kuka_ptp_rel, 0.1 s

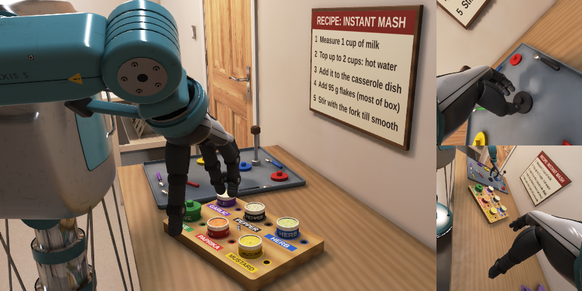R joints 71 94 -66 98 123 -71 -61, 375 -451 303, 0 0 -100, 50 87 0, 96, tips 15 -12 123, 21 106 124, 4 106 125. L joints 51 68 -87 113 16 -55 90, 421 348 57, 0 0 -100, -96 -27 0, 28, tips 15 -25 125, 24 -68 126, 6 -68 125. Torso joints 384. Base. Camera 394 -923 530, 1 95 -31, 100 -2 -5

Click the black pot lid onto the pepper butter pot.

L: PTP_REL {A1 -1.04, A2 -1.13, A3 -0.11, A4 -1.66, A5 -1.26, A6 0.75, A7 0.79}
L: GRIP(28.4)
